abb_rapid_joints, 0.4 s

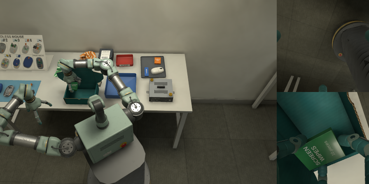R joints 100 5 -92 68 -118 114 119, 559 14 118, 0 -1 -100, 7 100 -1, 59, tips 0 -38 146, 32 18 146, -33 18 146. L joints 123 55 -108 113 -106 112 -57, 428 292 173, 0 0 -100, 25 -97 0, 142, tips 0 82 147, 71 -41 147, -71 -41 147. Torso joints 248. Base. Camera -576 140 1413, 51 -31 -80, -53 -85 -1
T_ROB_R: MoveAbsJ [100.2,5.2,-91.8,67.9,-118.2,114.0,119.3], vmax, fine, tool0;
T_ROB_R: g_MoveTo 58.6;
T_ROB_R: Set_thumb [0.0,-38.1,146.5];
T_ROB_R: Set_index [31.7,17.5,146.2];
T_ROB_R: Set_middle [-33.0,18.2,146.2];
T_ROB_L: MoveAbsJ [123.3,55.1,-108.4,112.6,-106.2,112.0,-57.2], vmax, fine, tool0;
T_ROB_L: g_MoveTo 142.1;
T_ROB_L: Set_thumb [0.0,82.0,146.6];
T_ROB_L: Set_index [71.1,-41.0,146.5];
T_ROB_L: Set_middle [-71.1,-41.0,146.5];
Set_torso [248.4];
Set_base [0.0,0.0,0.0];

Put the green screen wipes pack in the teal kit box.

T_ROB_R: MoveAbsJ [96.5,5.8,-92.2,68.9,-119.7,110.9,121.1], vmax, fine, tool0;
T_ROB_R: g_MoveTo 43.8;
T_ROB_R: Set_thumb [0.0,-27.8,144.0];
T_ROB_R: Set_index [26.9,14.1,145.2];
T_ROB_R: Set_middle [-21.9,8.1,142.4];
Set_base [0.1,0.0,0.0];
